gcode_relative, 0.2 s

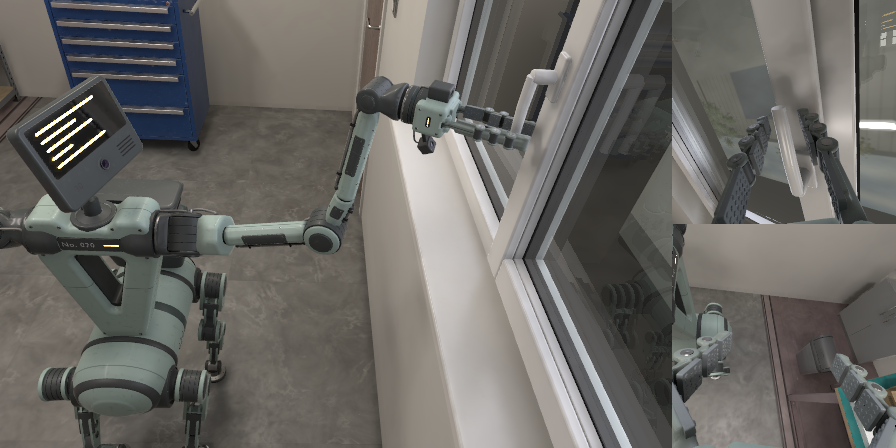R 305 -301 1198, 40 66 -64, 92 -33 22, 116. L 295 827 1424, 45 89 0, -89 45 0, 38. Camera 977 502 1811, -76 5 -65, 2 100 6

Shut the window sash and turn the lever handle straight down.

T1 G91 G1 X0.0 Y0.1 Z0.0
T2 G91 G1 X-2.2 Y-4.5 Z0.5 A0.1 B-0.1 C-0.1 S41.6
